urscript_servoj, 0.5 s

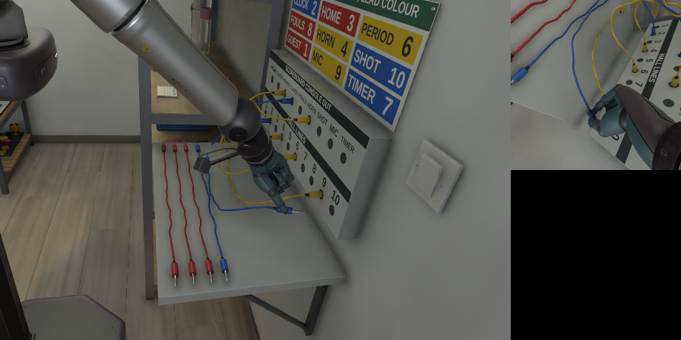R joints 57 75 42 83 -33 13 -112, 621 -235 157, 51 -44 -74, 24 90 -36, 0, tips 16 37 124, 16 60 126, 7 45 62, -10 43 56, -22 42 51. Torso joints 940. Base. Camera 350 -807 607, 28 81 -51, 96 -25 13
servoj([0.9927, 1.3004, 0.7337, 1.4541, -0.5747, 0.2336, -1.9491])
rq_move(254)
set_thumb([0.016, 0.037, 0.124])
set_index([0.016, 0.060, 0.126])
set_middle([0.007, 0.045, 0.062])
set_ring([-0.010, 0.043, 0.056])
set_little([-0.022, 0.042, 0.051])
set_torso([0.940])
set_base([0.000, 0.000, 0.0000])

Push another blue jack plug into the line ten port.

servoj([0.9840, 1.4914, 0.9229, 1.1692, -0.5998, 0.5078, -2.3324])
rq_move(255)
set_thumb([0.017, 0.055, 0.118])
set_index([0.019, 0.041, 0.118])
set_little([-0.021, 0.042, 0.051])
set_base([0.000, 0.000, 0.0001])
